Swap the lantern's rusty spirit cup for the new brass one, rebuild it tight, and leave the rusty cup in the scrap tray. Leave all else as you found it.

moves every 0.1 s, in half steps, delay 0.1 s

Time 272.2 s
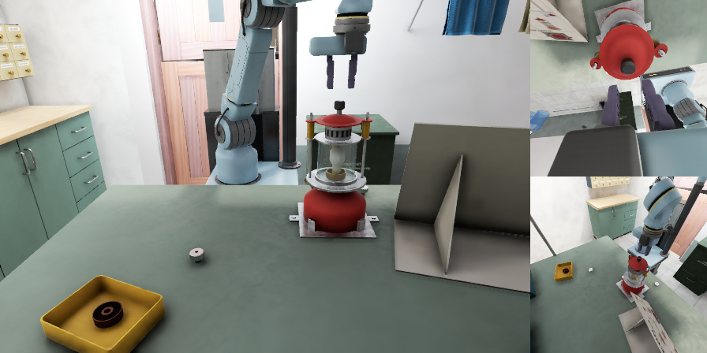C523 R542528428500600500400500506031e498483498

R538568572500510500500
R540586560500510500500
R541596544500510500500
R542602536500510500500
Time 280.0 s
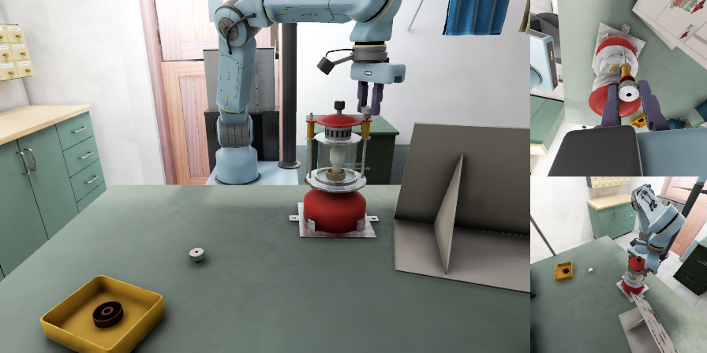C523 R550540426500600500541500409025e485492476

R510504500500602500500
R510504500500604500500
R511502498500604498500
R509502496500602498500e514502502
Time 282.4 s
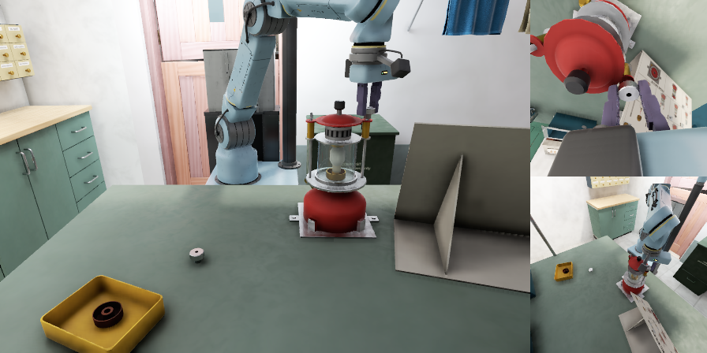C523 R548540421500600500584500554025e501489488

hold
hold
R501502494500468500510
R502502488500434500509
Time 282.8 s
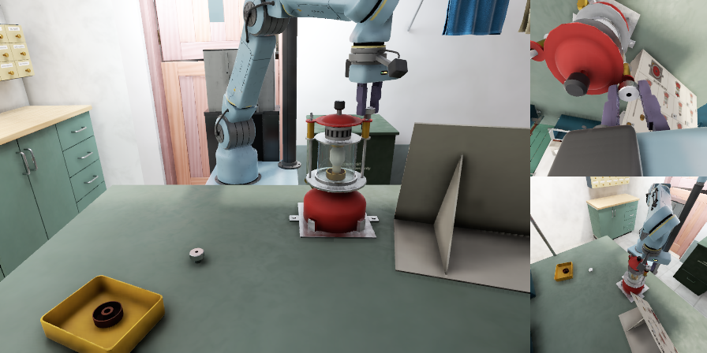C523 R548540421500600500584500554025e501488489

R504502487500414500500
R510498490498402500500
R514498492498398500500e492510478
R515500497500396502500e494510477
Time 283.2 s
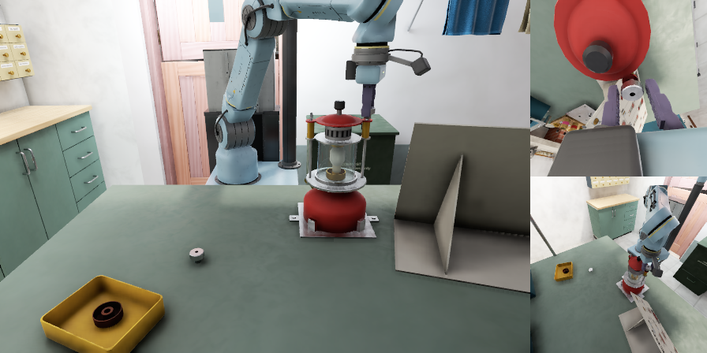C523 R550540419500600500531500595034e500490485

R514500499500396502500
R515500505500394502500
R515500507500394502500
R513500508500394502500
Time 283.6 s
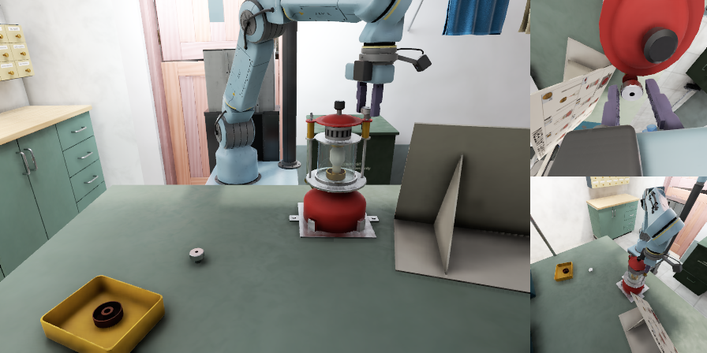C523 R553541419500600500453500588034e499492481

R512500512500394500500
R508500514500394500500
R505500515500394502500
R503500515500394502500e483500493
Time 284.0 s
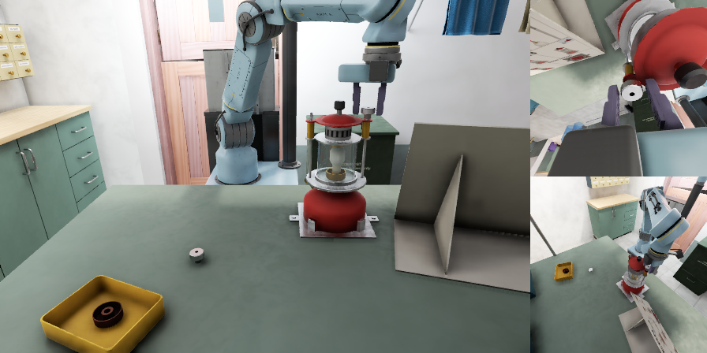C523 R555540422500600500404500528034e497492480

R499500516500394502500e479500492
R494500513500396502500
R493500515500396500500
R492500513500394500500
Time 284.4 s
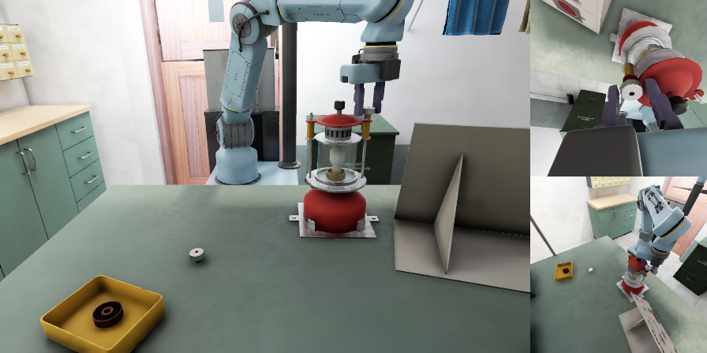C523 R555540425500600500414500449034e493492479

R488500510500398502500
R488500508500398502500
R487500504500398502500
R486500501500400500500
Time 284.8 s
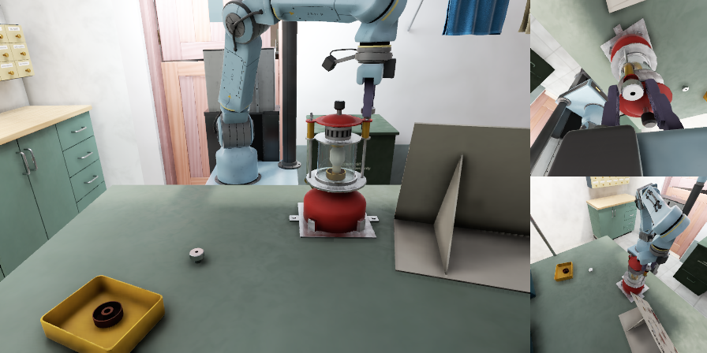C523 R552540427500600500474500403034e489491479

R484500499500398500500e476504488
R484500497500398502500e477506484
R489500494500402502500
R492500490500404500500
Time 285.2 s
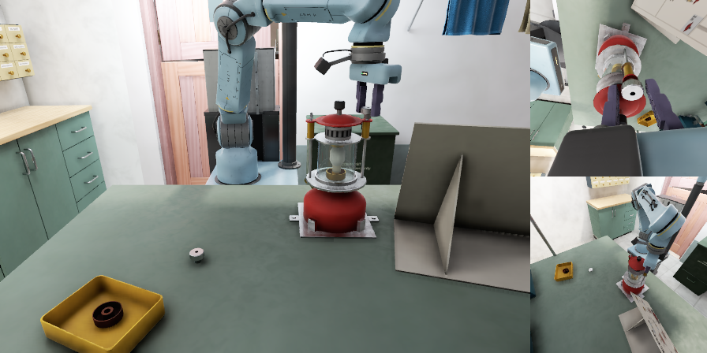C523 R549540427500600500549500413034e484491477

R492500488502406500500
R496500489502416502500
R499500492500438502483
R504500499500498500500
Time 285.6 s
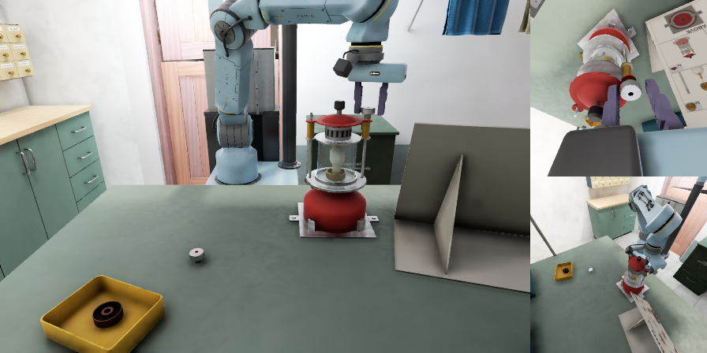C523 R548540424499600500592501462034e482493474

R506500503500556498500
R507500507498584498500e506494509
R507500507498594498500e506494509
R509500506500600498500
